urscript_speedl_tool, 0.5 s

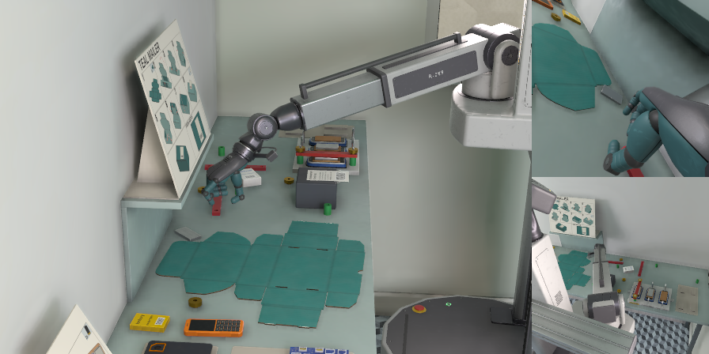R -113 891 2067, -8 100 -4, -87 -9 -49, 27, tips 16 15 108, 16 79 106, 6 36 87, -8 32 78, -19 32 71. Base. Camera 941, 0 37 93, 100 0 0

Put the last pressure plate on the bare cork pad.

speedl(in_tool([0.002, 0.048, 0.016, 0.12, 0.03, -0.26]), a=5)
rq_move(193)
set_thumb([0.002, 0.005, -0.003])
set_index([0.002, -0.007, -0.005])
set_middle([0.000, -0.001, -0.001])
set_ring([0.000, -0.002, 0.000])
set_little([0.000, -0.001, 0.001])
set_base([0.000, 0.000, 0.000])
